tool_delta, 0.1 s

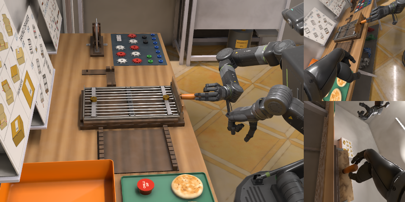R 234 926 1488, -99 0 -12, 10 -54 -84, 30, tips 14 24 125, 24 69 126, 7 69 126, -10 40 66, -22 39 60. L 335 832 1108, 0 100 0, 73 0 -69, 21, tips 15 -21 124, 15 -72 126, 6 -44 74, -10 -40 66, -21 -39 60. Base. Camera 1803, 3 54 84, 100 -5 0

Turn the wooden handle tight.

R500500500500501455498t501503500i500497500m500497500r500500500l500500500 L500500500500500500501t500501500i500500500m500500500r500500499l500500500 B500500500
